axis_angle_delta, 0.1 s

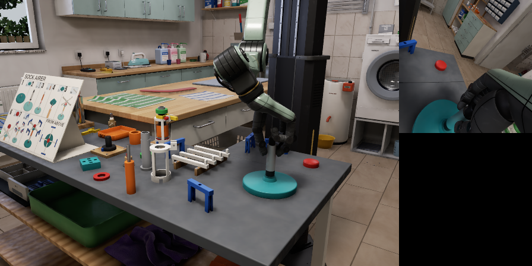R 342 396 113, 0 0 -100, -94 35 0, 19, tips 19 35 149, 31 73 150, 8 73 150, -14 49 80. Base. Camera 906 1022 402, -46 -84 -28, -88 48 0

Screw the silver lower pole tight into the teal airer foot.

position: 0.0 0.0 0.0; rotation: 0.00 0.00 -1.00 13.5; gripper: 0.3; thumb: 0.1 1.2 -0.3; index: -0.1 -0.3 -0.2; middle: 0.0 -0.3 -0.2; ring: 0.0 0.0 -0.2
base: 0.0 0.0 0.0
